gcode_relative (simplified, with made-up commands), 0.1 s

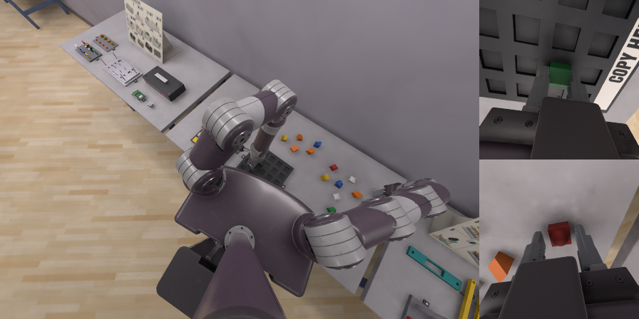R 451 -576 26, 0 -1 -100, 7 -100 1, 46. L 291 87 37, 0 0 -100, -98 21 0, 29. Base. Camera -7 23 882, 32 17 -93, 47 -88 0

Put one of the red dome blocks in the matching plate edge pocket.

T1 G91 G1 X-0.2 Y0.4 Z-0.5 A0.0 B0.0 C0.0 S23.7
T2 G91 G1 X0.3 Y0.0 Z-2.6 A0.0 B0.0 C0.0 S16.8
